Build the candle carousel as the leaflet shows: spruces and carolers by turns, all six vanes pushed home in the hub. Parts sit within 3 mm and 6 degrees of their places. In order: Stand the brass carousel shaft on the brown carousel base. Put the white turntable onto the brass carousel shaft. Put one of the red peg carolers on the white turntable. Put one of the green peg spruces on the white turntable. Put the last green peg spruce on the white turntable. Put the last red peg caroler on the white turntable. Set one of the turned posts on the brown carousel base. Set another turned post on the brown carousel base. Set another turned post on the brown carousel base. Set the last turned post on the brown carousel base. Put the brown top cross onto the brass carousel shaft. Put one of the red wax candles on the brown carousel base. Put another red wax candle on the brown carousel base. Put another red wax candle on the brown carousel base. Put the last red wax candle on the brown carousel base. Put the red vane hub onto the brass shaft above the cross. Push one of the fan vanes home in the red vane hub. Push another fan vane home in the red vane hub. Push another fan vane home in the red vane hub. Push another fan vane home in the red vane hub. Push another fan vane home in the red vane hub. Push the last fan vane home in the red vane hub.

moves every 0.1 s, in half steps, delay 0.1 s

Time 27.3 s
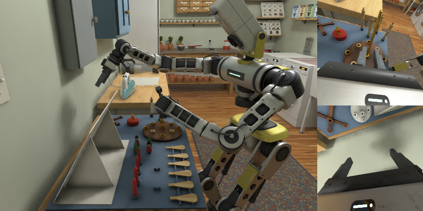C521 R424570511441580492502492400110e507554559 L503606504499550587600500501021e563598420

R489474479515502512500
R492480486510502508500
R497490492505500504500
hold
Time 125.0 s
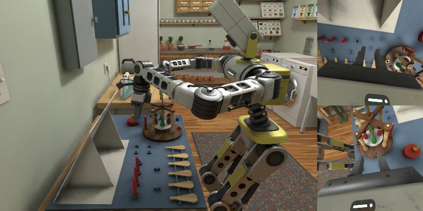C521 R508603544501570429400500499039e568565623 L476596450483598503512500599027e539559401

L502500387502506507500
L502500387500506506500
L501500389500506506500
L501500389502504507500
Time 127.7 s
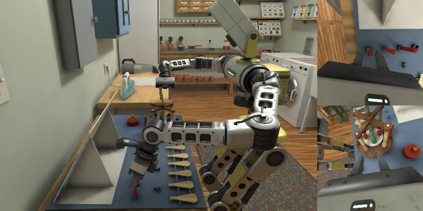C521 R508603544500571429400500499039e568565623 L477627394467594508525500597032e567569379

hold
hold
L500500500500500500468
hold
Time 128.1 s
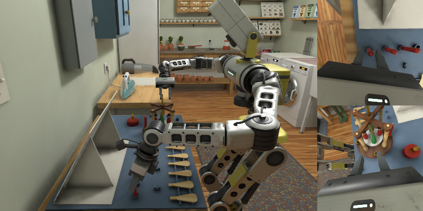C521 R508603544500571429400500499039e568565623 L477627394467594509525500597027e567569379

hold
hold
L500488500
L500470500
L508458514500504500500
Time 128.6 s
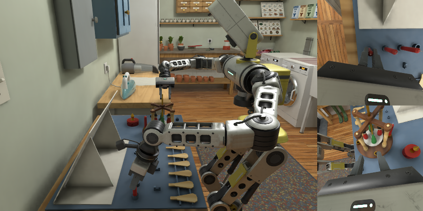C521 R508603544500571429400500499039e568565623 L477626394467594508525500597013e567569379

L521460536500512500500
L536468558500520500500
L549478579500526500500
L557486588500530500500
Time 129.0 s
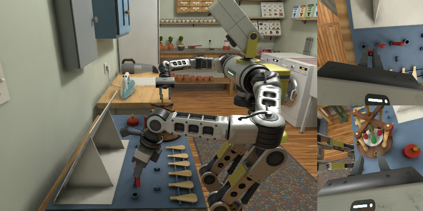C521 R508603544500571429400500499039e568565623 L481618401467594511533500595013e570567377

L560488591501532498500e514488492
L559488593501532498500
L556488594501534498500
L551490596503534499500
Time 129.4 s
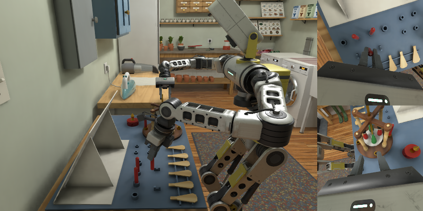C521 R508603544501571429400500499039e568565623 L495615422471594518555501583012e573565376

L545492601503534499500
L535496605500532500500
L524498607500532500500
L513502607500532500500
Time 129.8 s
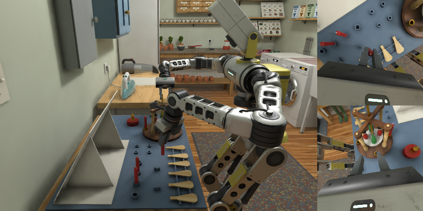C521 R508603544500571429400500499039e568565623 L503613441476594525572500569012e568566378

L506504609500534500500
L501506610500532500500e426514560
L499506609500532500500
L499506604500530500500
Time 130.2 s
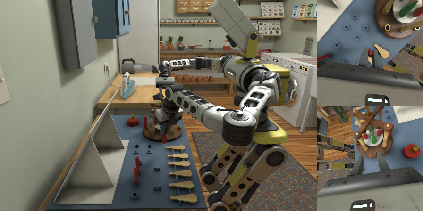C521 R508603544500571429400500499039e568565623 L504614467483594530588500548012e549571392

L499506598500528500500
L499504583502524501500
L499502559502518501500
L500500534502510501500
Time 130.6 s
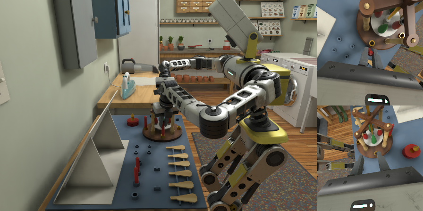C521 R508603544500571429400500499039e568565623 L503615485489594532595500531012e540573403

L501500515500504500500
hold
hold
hold
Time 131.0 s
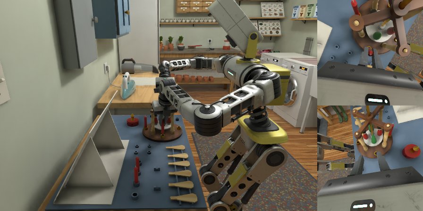C521 R508603544500571429400500499039e568565623 L503616490491594533596500527012e538573406

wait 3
L500510500
L500522500502500501500
L500524500
L500522500
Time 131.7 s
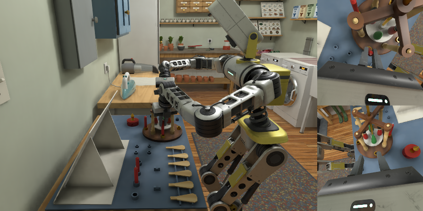C521 R508603544500571429400500499039e568565623 L503619490491594534596500527012e539575406

L500520500
L500518500
L500510500
hold
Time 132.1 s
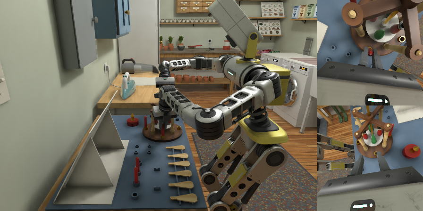C521 R508603544500571429400500499039e568565623 L503622490490594534596500527012e539576406

hold
L500504500500500500520
hold
hold
hold
